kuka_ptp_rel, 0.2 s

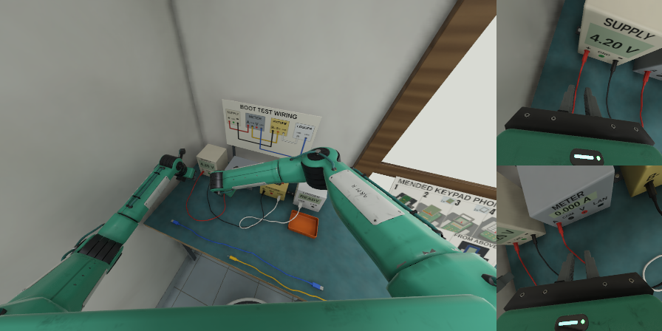R joints 76 -1 -113 72 -129 65 -54, 652 90 92, 47 -5 -88, -51 -83 -23, 21. L joints 37 27 -33 74 37 -71 4, 740 287 92, 41 -12 -91, -28 -96 0, 21. Torso joints 781. Base. Camera 137 1 775, 71 -3 -71, -3 -100 0

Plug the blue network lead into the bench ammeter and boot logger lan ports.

R: PTP_REL {A1 0.12, A2 2.85, A3 -0.40, A4 7.91, A5 -0.67, A6 7.29, A7 9.96}
L: PTP_REL {A1 -3.82, A2 1.03, A3 1.42, A4 6.14, A5 -4.52, A6 -2.22, A7 10.16}
